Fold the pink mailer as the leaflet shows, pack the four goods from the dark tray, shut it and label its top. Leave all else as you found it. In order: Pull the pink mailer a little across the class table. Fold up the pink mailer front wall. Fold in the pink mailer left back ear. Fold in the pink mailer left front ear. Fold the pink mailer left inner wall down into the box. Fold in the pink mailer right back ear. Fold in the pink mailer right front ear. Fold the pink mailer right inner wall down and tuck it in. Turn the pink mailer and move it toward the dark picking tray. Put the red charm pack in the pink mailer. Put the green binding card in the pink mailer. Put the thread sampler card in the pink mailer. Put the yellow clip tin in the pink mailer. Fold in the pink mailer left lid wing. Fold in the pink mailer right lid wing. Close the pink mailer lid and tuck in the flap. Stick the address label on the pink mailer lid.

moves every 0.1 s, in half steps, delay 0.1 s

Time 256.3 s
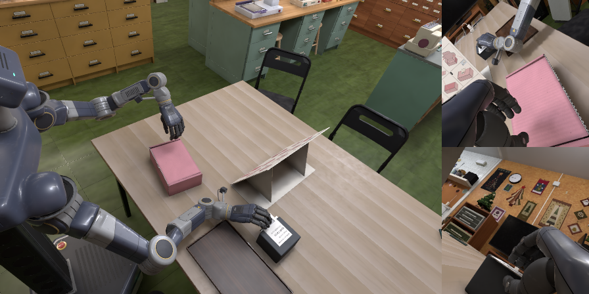C545 R569730381585547479546412489021t515529624i521564625m504566625r487564622l473566609e474701332 L466707469500600500437500578030t515476624i521430626m504431625r488430622l472428609e388697491

Rt500504500i500496500m500495500r500496500l500496500
Ri500496500m500496500r500494500l500495500
Rm500496501r500494500l500495500
Rt500502501i500495500m500495500r500494500l500495500
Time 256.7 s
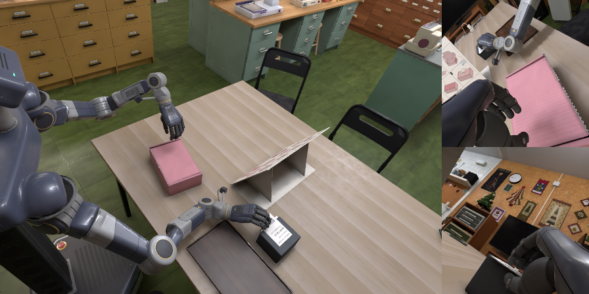C545 R569730381585547479546412489012t515533624i521559625m504562625r487560622l473562609e474701332 L466707469500600500437500578030t515476624i521430626m504431625r488430622l472428609e388697491

Rt500503500i500495500m500495500r500494500l500495500
Rt500504500i500495500m500495500r500494500l500495500
Rt500505500i500495500m500495500l500495500
Ri500500499m500495500r500499499l500496500
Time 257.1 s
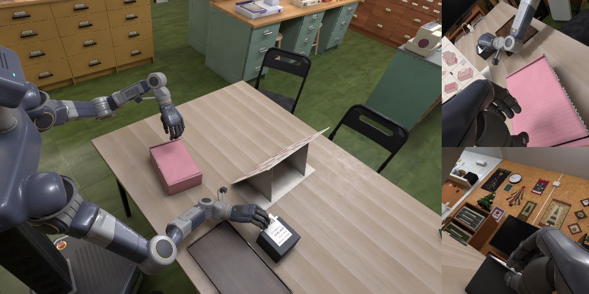C545 R569730381586547479546412489004t515536624i521555626m504556625r487553622l473556609e474701332 L466707469500600500437500578030t515476624i521430626m504431625r488430622l472428609e388697491

Rt500504500m500495500
Rt500505498i499496498m500499499r500498499l500496500
Rt501509496i499492498m500497497
Rt502513494i499489497m500495496
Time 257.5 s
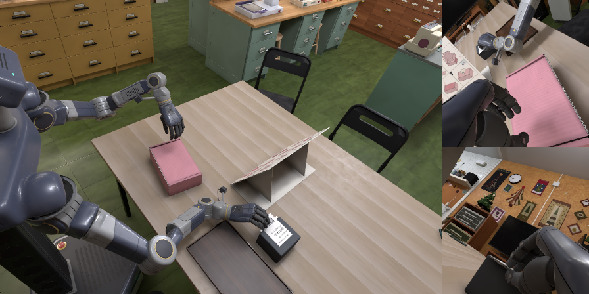C545 R569729381586547479546412489001t515539624i521554625m504555626r487552622l472552610e474701332 L466707469500600500437500578030t515476624i521430626m504431625r488430622l472428609e388697491

Rt501512495r501498499
Rt501511496m501496498r501498499
hold
Rm501497499
hold
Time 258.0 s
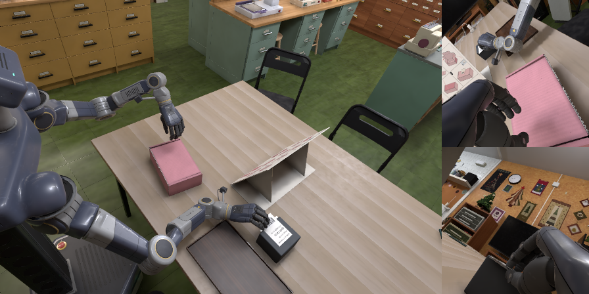C545 R569729381586547479545412489000t516540623i521553625m504554624r488551621l473550609e474701332 L466707469500600500437500578030t515476624i521430626m504431625r488430622l472428609e388697491

R497500499
R496490502
R494478505
R489462510500500500500e509482496
R484450513
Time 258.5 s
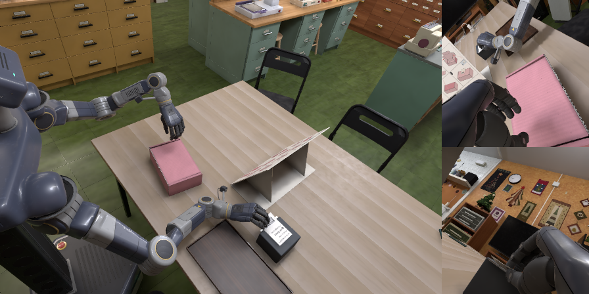C545 R569727382586547479546412489000t515541623i521552625m505553624r488550621l473550609e474700332 L466707469500600500437500578030t515476624i521430626m504431625r488430622l472428609e388697491

R473440513
R459434512
R436444505502496499500
R414458498502490499500e487498451
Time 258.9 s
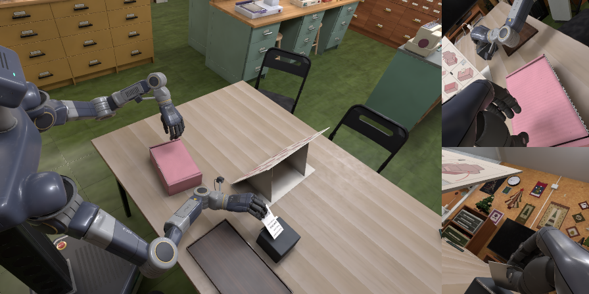C545 R563715385586547479546412489000t515541623i521552625m505553625r488550621l473550609e475696328 L466707469500600500437500578030t515476624i521430626m504431625r488430622l472428609e388697491

R405466494501488497500e483498448
R406468496501488497500e483500457
R410474503502488499500e486504467
R415476509502488499500e488504477
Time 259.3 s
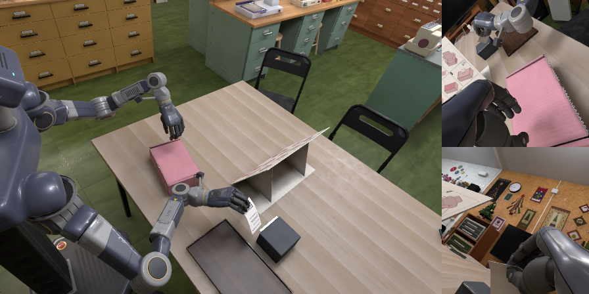C545 R543706385587547487546412492000t515541623i521552625m505553625r488550621l473550609e472696317 L466707469500600500437500578030t515476624i521430626m504431625r488430622l472428609e388697491

R416480515504480498500e487498473
R417486522505470497500e486492467
R422490532504464496500
R432492543504464496500
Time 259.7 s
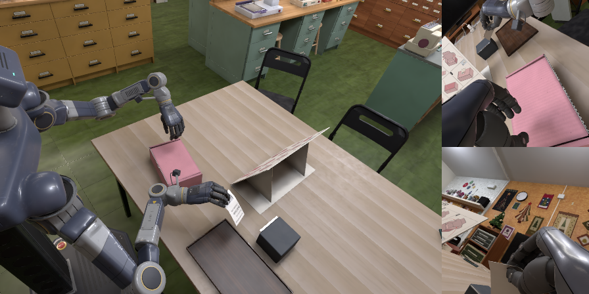C545 R524702389589546502546411496000t515541623i521552625m505553625r488550621l473550609e469696310 L466707469500600500437500578030t515476624i521430626m504431625r488430622l472428609e388697491

R447494556505464497500
R460496567505464497500e513488512
R462496571505464497500e518486518
R458498568505464497500e514490520
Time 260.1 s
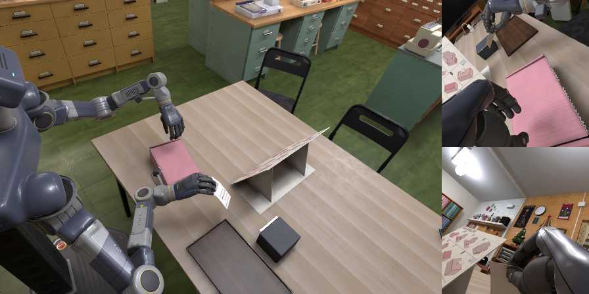C545 R512701402586543528543410505000t515541623i521552625m505553625r488550621l473550609e469694308 L466707469500600500437500578030t515476624i521430626m504431625r488430622l472428609e388697491

R450498565507464496500e513492518
R446500561507464496500e513492518
R438502556505464497500e511494517
R434506551505464497500e511492517
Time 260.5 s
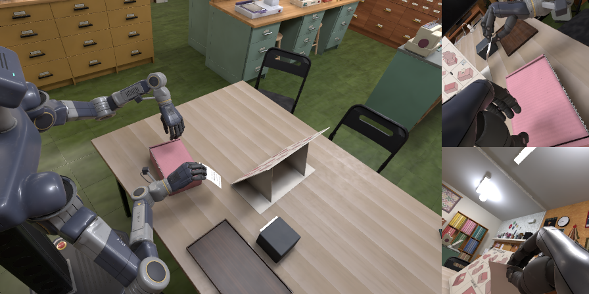C545 R502700417576539552538408512000t515541623i521552625m505553625r488550621l473550609e472692312 L466707469500600500437500578030t515476624i521430626m504431625r488430622l472428609e388697491

R430506548505464497500
R426506544505466497500
R420506538505466497500
R422506537505464497500e512494523
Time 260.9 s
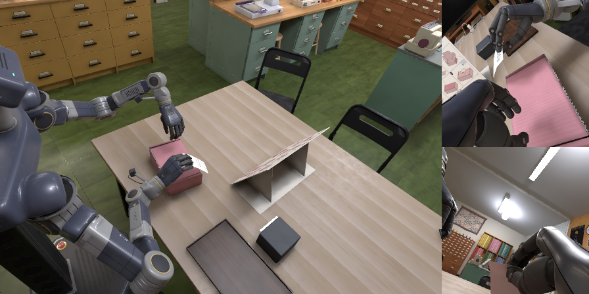C545 R486702429560535572532407518000t515541623i521552625m505553625r488550621l473550609e474691316 L466707469500600500437500578030t515476624i521430626m504431625r488430622l472428609e388697491

R431508546505464497500e517490534
R445508552505466497500e516494541
R468504534504480498500e512496528
Re504498509
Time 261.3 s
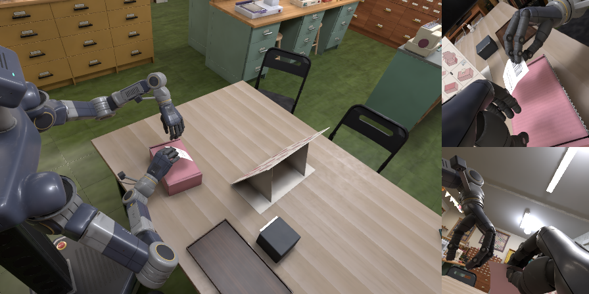C545 R470703440539531587525406522000t515541623i521552625m505553625r488550621l473550609e477690323 L466707469500600500437500578030t515476624i521430626m504431625r488430622l472428609e388697491

R499498498500498500500
hold
hold
hold
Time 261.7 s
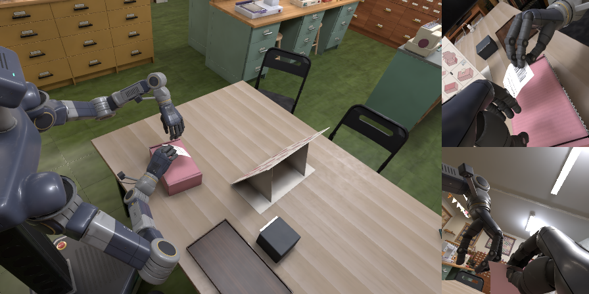C545 R469703441536530588524406523000t515541623i521552625m505553625r488550621l473550609e477690324 L466707469500600500437500578030t515476624i521430626m504431625r488430622l472428609e388697491

hold
hold
R498498496
hold
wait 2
